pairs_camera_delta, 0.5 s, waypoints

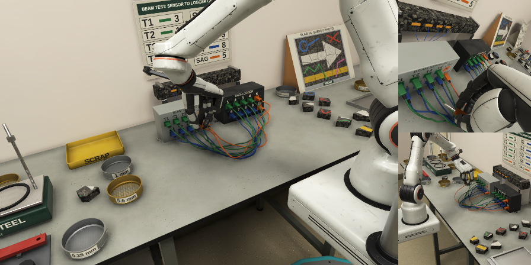R 3 -33 922, 5 86 50, 61 -42 67, 9, tips 21 51 176, 33 81 178, 8 81 177, -14 61 80, -31 59 72. Base. Camera 539, -9 -87 -49

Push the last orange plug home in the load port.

position x=+33 y=-35 z=+62 rotation rx=+2.5 ry=+21.2 rz=+11.3 grip=-9 thumb thumb_x=+3 thumb_y=+29 thumb_z=-11 index index_x=-2 index_y=-15 index_z=-6 middle middle_x=+0 middle_y=-12 middle_z=-6 ring ring_x=-1 ring_y=+0 ring_z=+0 little little_x=+1 little_y=+0 little_z=+0 | base forward=+0 left=+0 turn_left=+0.0
